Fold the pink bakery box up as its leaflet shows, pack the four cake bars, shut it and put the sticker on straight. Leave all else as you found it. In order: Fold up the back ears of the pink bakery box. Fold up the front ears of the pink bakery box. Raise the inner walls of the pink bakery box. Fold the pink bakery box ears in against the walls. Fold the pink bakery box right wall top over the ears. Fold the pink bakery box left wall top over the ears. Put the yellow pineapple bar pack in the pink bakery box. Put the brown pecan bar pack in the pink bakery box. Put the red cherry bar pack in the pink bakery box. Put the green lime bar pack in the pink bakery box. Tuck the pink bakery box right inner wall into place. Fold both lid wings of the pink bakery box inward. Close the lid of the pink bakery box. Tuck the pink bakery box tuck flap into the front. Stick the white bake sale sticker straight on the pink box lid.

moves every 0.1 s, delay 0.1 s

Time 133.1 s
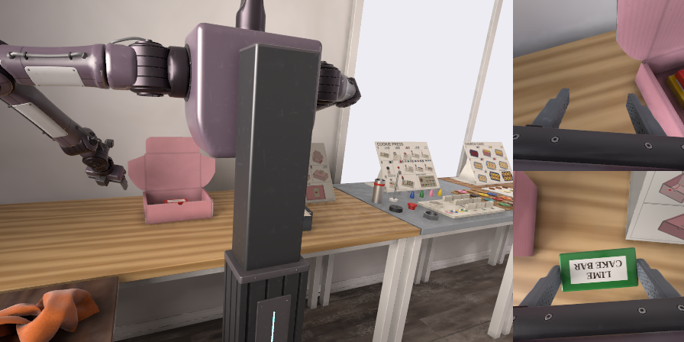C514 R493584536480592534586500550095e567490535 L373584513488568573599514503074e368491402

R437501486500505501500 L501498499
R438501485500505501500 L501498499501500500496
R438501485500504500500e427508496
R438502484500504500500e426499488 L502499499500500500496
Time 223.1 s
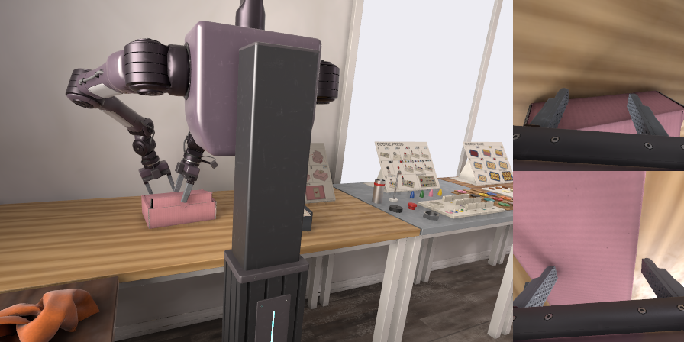C514 R433593514473595484545498411110e518495533 L408596543528595517585467542077e380495463

R501506498495500497500 L478461489
R501506499496500498500 L482466486
R501505499 L488472487
L494484493
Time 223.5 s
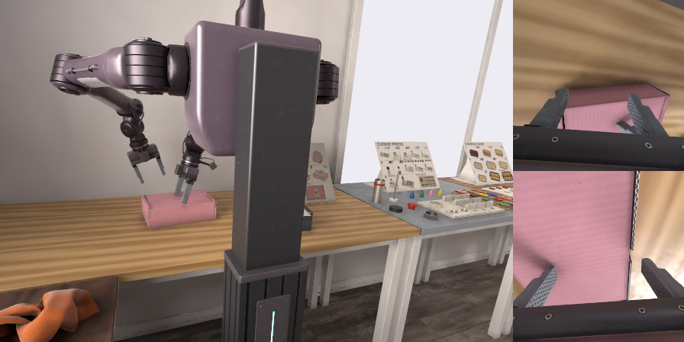C514 R433594514476595479545491411110e517496532 L399580538528594517585467542077e375488455

hold
hold
L501500500
hold
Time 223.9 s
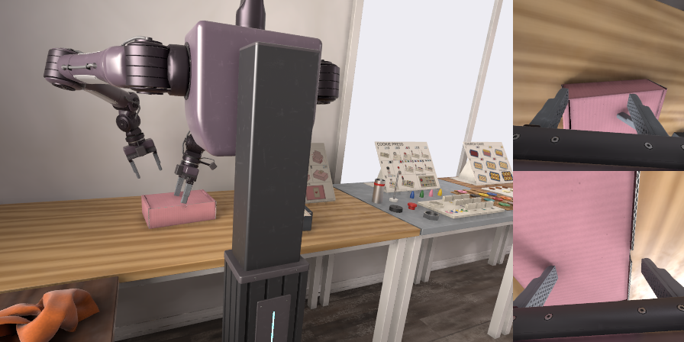C514 R433594514476595479545492411109e517496532 L398578538528595516585467542077e374487455

hold
hold
L500499500
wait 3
R502488499 L495492496500499500500
R506472500499497499500 L491484491500497501460
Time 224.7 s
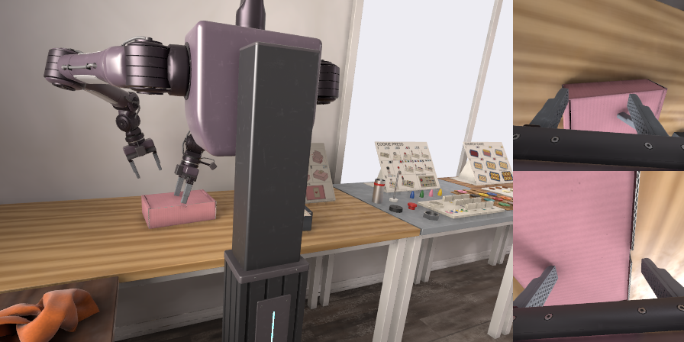C514 R433594514476595479545491411110e517495533 L397577537528595516585468542077e374487454

R522468506506490499500e512471508 L500481486501491502460
R542475512514482498500 L512482482501483503460e491493478
R553483517519477499500 L520484481500480503500e493495482
R556491519521475500500 L523485483500479503500
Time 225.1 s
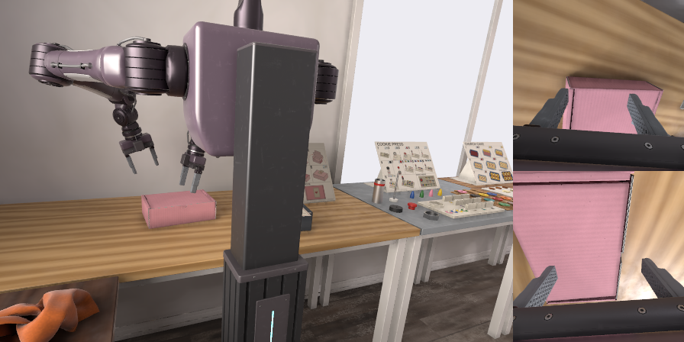C514 R445582518481598489561503421110e527481536 L398570531522595522576470557068e370483444

R556495521521475502500 L522488484499479503460
R555495521520475504500 L520488485499479503460
R555495520520475506500e562485497 L521489484499479503463
R554495518519475508500e571491490 L521488483499479503500
